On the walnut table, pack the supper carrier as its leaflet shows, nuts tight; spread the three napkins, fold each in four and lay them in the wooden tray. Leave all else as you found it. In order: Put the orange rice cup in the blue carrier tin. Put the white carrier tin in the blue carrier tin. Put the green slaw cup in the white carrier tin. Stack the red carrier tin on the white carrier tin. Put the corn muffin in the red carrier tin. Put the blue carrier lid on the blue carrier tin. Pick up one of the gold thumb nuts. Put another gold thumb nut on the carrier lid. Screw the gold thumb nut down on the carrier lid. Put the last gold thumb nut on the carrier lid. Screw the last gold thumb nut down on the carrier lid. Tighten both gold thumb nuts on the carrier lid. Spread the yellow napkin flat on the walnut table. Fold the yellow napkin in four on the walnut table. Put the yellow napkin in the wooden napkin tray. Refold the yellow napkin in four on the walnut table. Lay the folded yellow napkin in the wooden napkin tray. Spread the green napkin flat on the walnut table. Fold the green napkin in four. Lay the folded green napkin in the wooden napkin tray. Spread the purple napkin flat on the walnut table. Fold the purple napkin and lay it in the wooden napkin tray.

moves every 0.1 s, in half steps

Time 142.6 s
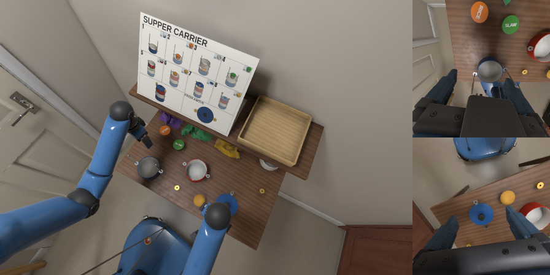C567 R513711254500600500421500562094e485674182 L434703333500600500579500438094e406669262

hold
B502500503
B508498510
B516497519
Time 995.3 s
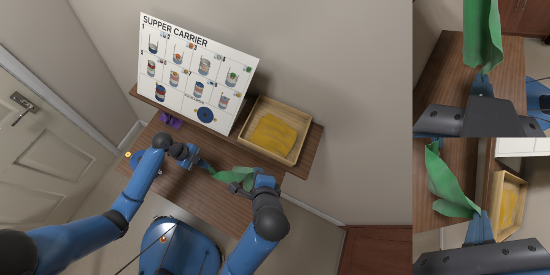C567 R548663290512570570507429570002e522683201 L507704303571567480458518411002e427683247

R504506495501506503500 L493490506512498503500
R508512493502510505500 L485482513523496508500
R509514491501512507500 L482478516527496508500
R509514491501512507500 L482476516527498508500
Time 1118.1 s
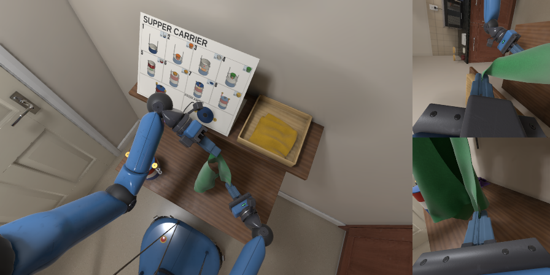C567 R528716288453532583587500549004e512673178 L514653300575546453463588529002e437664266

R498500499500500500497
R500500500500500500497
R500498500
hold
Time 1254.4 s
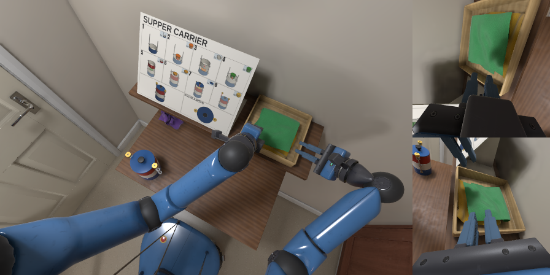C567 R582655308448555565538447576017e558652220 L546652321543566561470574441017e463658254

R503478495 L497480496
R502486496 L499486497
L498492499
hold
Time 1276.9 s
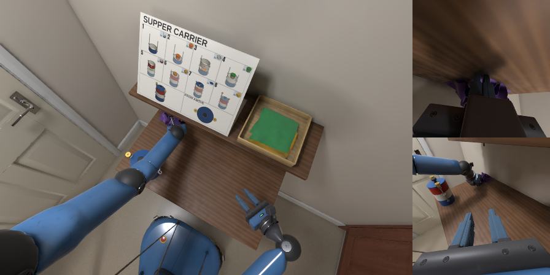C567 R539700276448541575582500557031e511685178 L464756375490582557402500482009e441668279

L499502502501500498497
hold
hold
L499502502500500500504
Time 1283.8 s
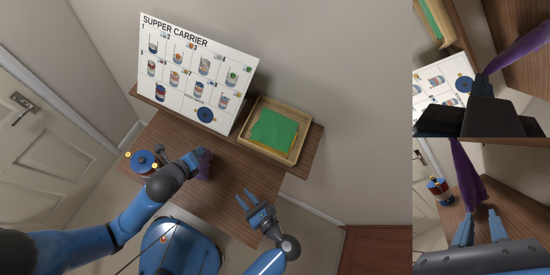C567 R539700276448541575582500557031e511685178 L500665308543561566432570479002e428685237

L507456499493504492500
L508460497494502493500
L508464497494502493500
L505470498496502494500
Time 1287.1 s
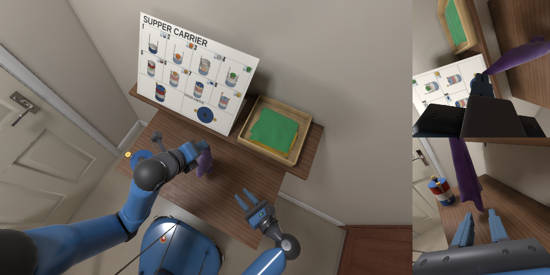C567 R538701277447540574581499558031e511685179 L503652308555562557436574481002e437682246

R496504503502496501500 L504500502501512498500
R496504503 L504500502501516498500
R496506505502496501500 L504500502501518498500
R496506505502494501500 L504498502501518498500
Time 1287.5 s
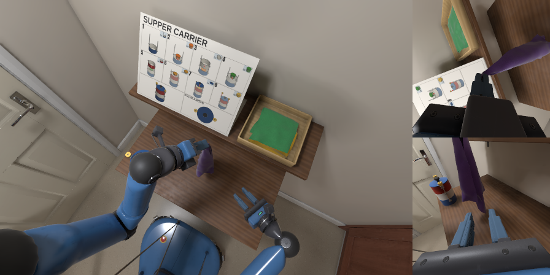C567 R537702277444539573579499561031e512685179 L504652308562561550435575489002e435682247

R496506505501494503497 L504498500501520498500
R494506504501494503500 L506498501501522498500
R493508506502494501500 L505500503501522498500
R493508506500494500500 L505500503501522498500
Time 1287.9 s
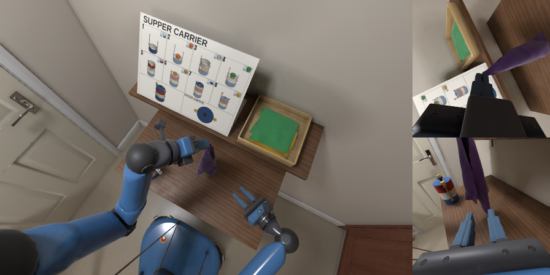C567 R536704279440537571576500565028e514685181 L505652308570560540435576500002e434682249

R493506506500494500500 L504498500501522498500
R494506504502494501500 L504498500501522498500
R494508504501494503500 L504500500501522498500
R494508504501494503500 L504500500500524500500
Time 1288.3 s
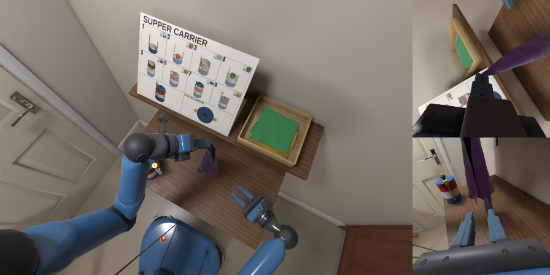C567 R534705280436536568573500568028e515685182 L506652308576558527437577512002e434681252

R495506506502494501500 L504500500500524500500
R495508506502494501500 L504500502501522498500
R494508504502494501500 L504498502501522498500
R494508504502494501500 L504498500501522498500
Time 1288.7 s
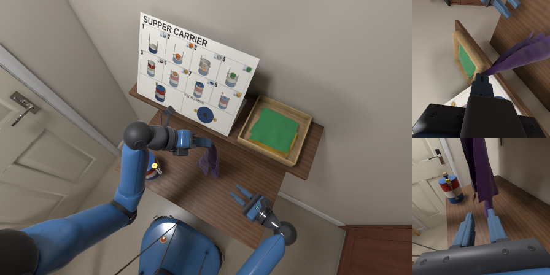C567 R533707281433535566570500571028e517685184 L507652309580558514441577523002e434680257

R493506506502492501500 L504500500501522498500
R493506506501492503500 L503500499501524498500
R494506504501494503500 L502498501501524498500
R494508504502494501500 L502498501501522498500
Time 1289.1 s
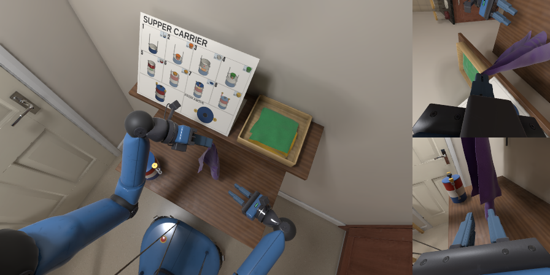C567 R532709282429533562566500575028e519685186 L508652309582557500447578534002e435679262

R496508505502494501500 L502500501500520500500
R496506505502496501500 L502500501500518500500
R496504503502496501500 L503500499501518498500
R496504503500496500500 L503498499501516498500
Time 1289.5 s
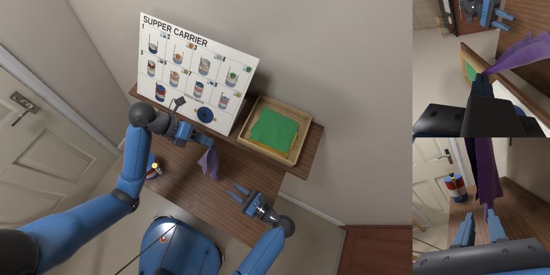C567 R531710283427532560563499577028e520685188 L508652309582556488453578541002e436677266

R496504503500496500500 L500498500500512500500
R495504502 L500500500500510500500
R497504501502498501500 L500500500500510500500
R497502501 L500498500501508498500
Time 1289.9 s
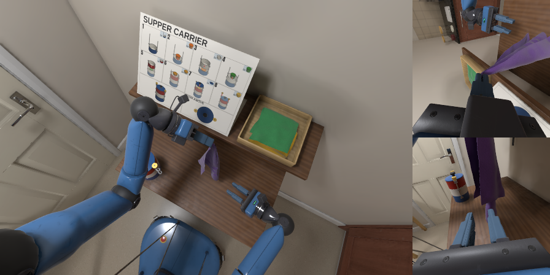C567 R530711283425531559562499579028e521685189 L508652309581556482456578545002e436675268

R499500502500498500500 L500500500500506500500
L500500500500504500500
R500500500
L501500498500502500500
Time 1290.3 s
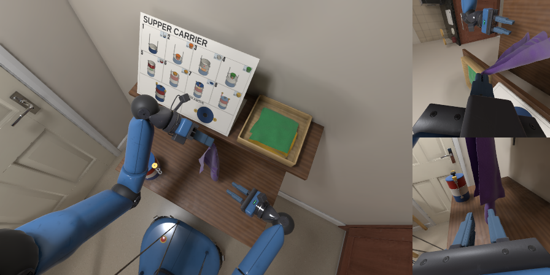C567 R530711284425531558561499579028e522685190 L508652309581556480458578546002e437675269

hold
hold
L500498500
hold
hold
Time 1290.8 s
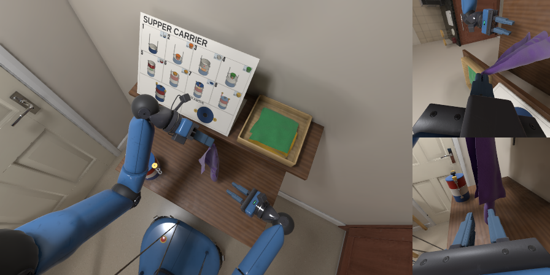C567 R530711284425531558561499579028e522685190 L509652309580556479458578546002e437675270

hold
hold
hold
hold
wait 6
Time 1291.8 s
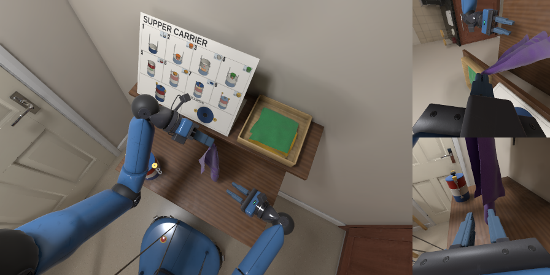C567 R530711284425531558561499579028e522685190 L509652309580556479458578546002e437675270

hold
hold
hold
hold
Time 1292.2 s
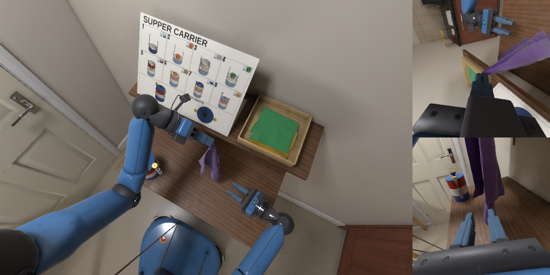C567 R530711284425531558561499579028e522685190 L509652309580556479458578546002e437675270

hold
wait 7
R496500498
R494500499500502500500
R490500498499508502500
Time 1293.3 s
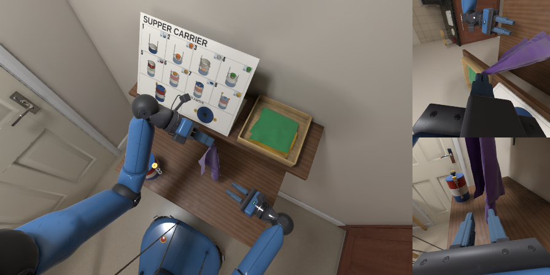C567 R529711284425531559562499579028e521685189 L509652309580556479458578546002e437675270

R486502496501512503500
R482504496502514501500
R478502496501516498500
R477502493500518500500
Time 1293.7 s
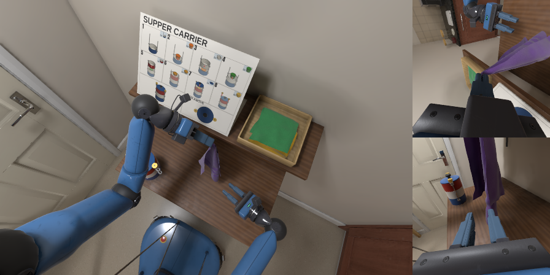C567 R526712283432531566570499572028e515685182 L509652309580556479458578546002e437675270

R477502493502518501500
R477502493502520501500
R477502493502520501500
R478502494502518501500
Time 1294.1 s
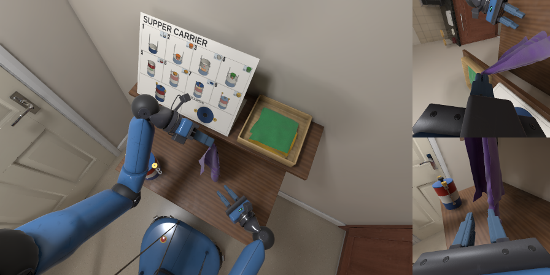C567 R521713281442530576579499561028e508685173 L509652309580556479458578546002e437675270

R477504498501518503500
R476504500499518502500
R478504501500518500500
R480504506502516501500
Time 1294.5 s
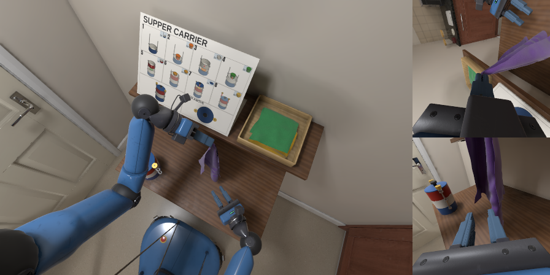C567 R515713281453529583587499550028e504683164 L509652309580556479458578546002e437675270

R479504508500514500500
R479504512500512500500
R481504513500512500500
R480506515500512500500
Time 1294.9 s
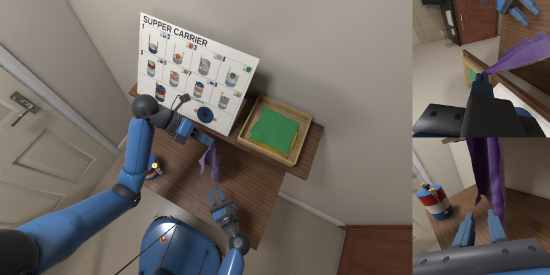C567 R511715284461529587591500541028e506682159 L509652309580556479458578546002e437675270

R480504515500512500500
R481506513500512500500
R479504512500512500500
R481506513500512500500
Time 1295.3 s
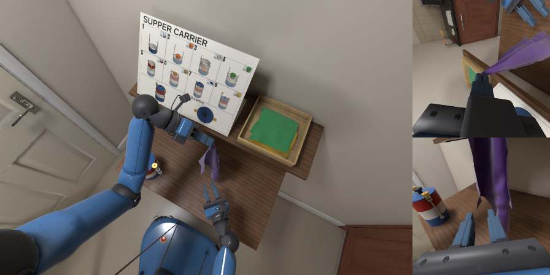C567 R507716287469529590594500533028e510682157 L509652309580556479458578546002e437675270

R481504513500512500500
R484504510500510500500
R488502507500506500500
R490500507502504501500
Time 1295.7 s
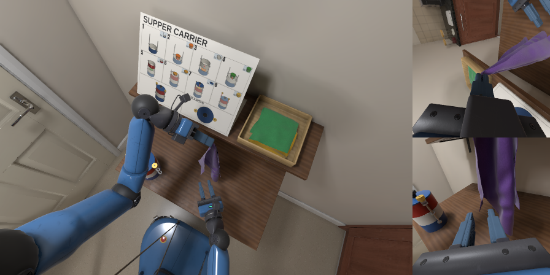C567 R503717290476529593597500525028e513682157 L509652309580556479458578546002e437675270

R494500504
R497500501500502500500
hold
hold
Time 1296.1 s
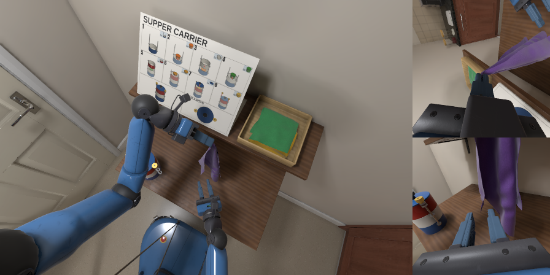C567 R502717290478529593597500523028e514682157 L509652309580556479458578546002e437675270

hold
R499500502
R498502504
R498504508503500499500
R499504513504500500503
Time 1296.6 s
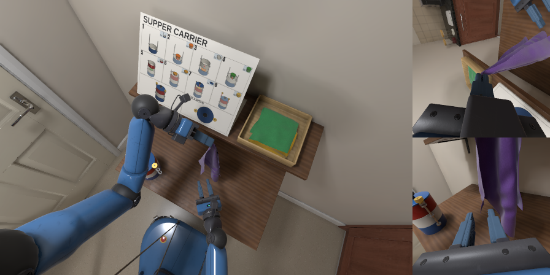C567 R502717291478528593597499523028e514682158 L509652309580556479458578546002e437675270

R500504515505500503500
R498504514505500503500
R498506514504500500500
R497504516504500500500
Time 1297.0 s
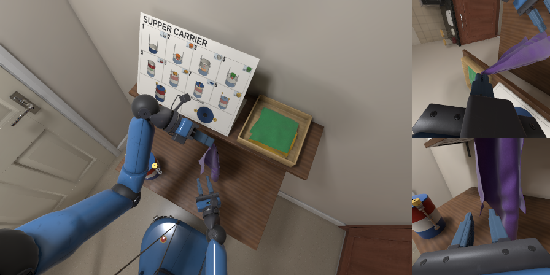C567 R502718294477525594597500523031e514683162 L509652309580556479458578546002e437675270

R498504514504500502500
R498504514
R498504514
R496504514
